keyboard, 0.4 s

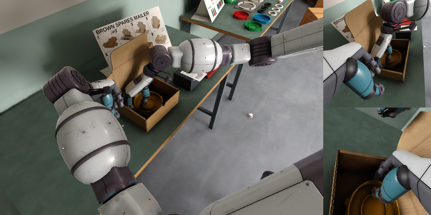R -108 719 672, 1 100 0, -94 1 -34, 15, tips 23 45 151, 31 79 153, 5 84 154. L -164 576 524, 27 96 0, -1 0 -100, 32, tips 21 -32 153, 30 -84 155, 6 -84 155. Base. Camera 1540, 0 74 68, 100 0 0

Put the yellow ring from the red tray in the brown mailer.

R> d28 r77 w9 z34 thumb -1 -15 1 index -1 12 1 middle 0 13 0
